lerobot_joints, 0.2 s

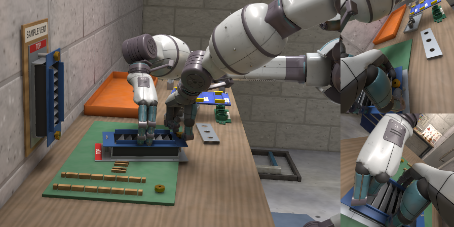R joints 122 11 -73 74 102 -73 -39, 781 205 70, 3 2 -100, -16 99 1, 97, tips 21 0 153, 30 117 155, 6 118 154. L joints 4 140 19 116 -19 23 127, 681 187 57, 1 -2 -100, -49 87 -2, 21, tips 24 -29 133, 25 -87 135, 8 -54 91. Torso joints 268. Base. Camera 688 1595 512, 1 -96 -26, -100 -3 5
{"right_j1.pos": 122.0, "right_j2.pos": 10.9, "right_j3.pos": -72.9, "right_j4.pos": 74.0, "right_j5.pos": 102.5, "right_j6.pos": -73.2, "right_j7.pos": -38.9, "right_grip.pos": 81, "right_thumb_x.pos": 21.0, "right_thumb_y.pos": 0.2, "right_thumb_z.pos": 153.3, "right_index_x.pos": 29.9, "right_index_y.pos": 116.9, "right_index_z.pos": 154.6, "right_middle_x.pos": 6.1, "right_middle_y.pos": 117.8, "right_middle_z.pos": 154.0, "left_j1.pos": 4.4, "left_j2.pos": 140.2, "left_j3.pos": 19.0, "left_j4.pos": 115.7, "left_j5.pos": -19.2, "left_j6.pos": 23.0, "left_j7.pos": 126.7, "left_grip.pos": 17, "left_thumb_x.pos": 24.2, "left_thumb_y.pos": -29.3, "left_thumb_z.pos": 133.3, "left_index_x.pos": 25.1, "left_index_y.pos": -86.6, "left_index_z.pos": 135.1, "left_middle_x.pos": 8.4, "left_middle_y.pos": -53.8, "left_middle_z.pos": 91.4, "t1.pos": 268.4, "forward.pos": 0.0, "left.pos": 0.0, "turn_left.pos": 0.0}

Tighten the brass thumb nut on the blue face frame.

{"right_j1.pos": 121.6, "right_j2.pos": 10.8, "right_j3.pos": -73.3, "right_j4.pos": 73.7, "right_j5.pos": 102.2, "right_j6.pos": -73.1, "right_j7.pos": -39.3, "right_grip.pos": 69, "right_thumb_x.pos": 23.0, "right_thumb_y.pos": 28.3, "right_thumb_z.pos": 153.3, "right_index_x.pos": 29.4, "right_index_y.pos": 99.2, "right_index_z.pos": 155.6, "right_middle_x.pos": 5.5, "right_middle_y.pos": 107.9, "right_middle_z.pos": 154.2, "left_j1.pos": 4.7, "left_j2.pos": 140.1, "left_j3.pos": 19.0, "left_j4.pos": 115.4, "left_j5.pos": -19.1, "left_j6.pos": 23.6, "left_j7.pos": 126.6, "left_grip.pos": 18, "left_thumb_x.pos": 24.2, "left_thumb_y.pos": -28.1, "left_thumb_z.pos": 133.3, "left_index_x.pos": 25.3, "left_index_y.pos": -87.2, "left_index_z.pos": 135.3, "left_middle_x.pos": 8.4, "left_middle_y.pos": -54.2, "left_middle_z.pos": 93.0, "t1.pos": 268.1, "forward.pos": 0.1, "left.pos": 0.0, "turn_left.pos": 0.0}
